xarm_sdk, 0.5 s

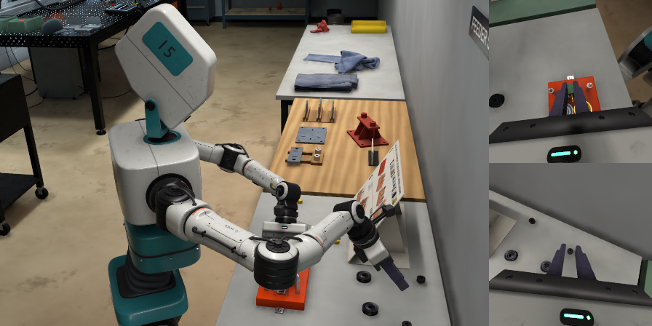R 592 -379 159, 56 -12 -82, -21 -98 0, 25. L 347 -163 70, -29 -54 -79, -88 48 -1, 15. Base. Camera -121 -1372 1059, 26 87 -43, 95 -31 -3
right.set_servo_cartesian([592.5, -378.8, 159.4, 179.8, -34.7, -12.0])
right.set_gripper_position(164)
left.set_servo_cartesian([346.5, -162.8, 70.0, -179.6, -37.8, -119.1])
left.set_gripper_position(97)
base.move(0.0, 0.0, 0.0)

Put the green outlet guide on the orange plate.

right.set_servo_cartesian([592.5, -378.7, 159.5, 179.8, -34.7, -12.0])
left.set_servo_cartesian([346.8, -162.8, 60.8, -179.6, -37.9, -119.0])
left.set_gripper_position(0)
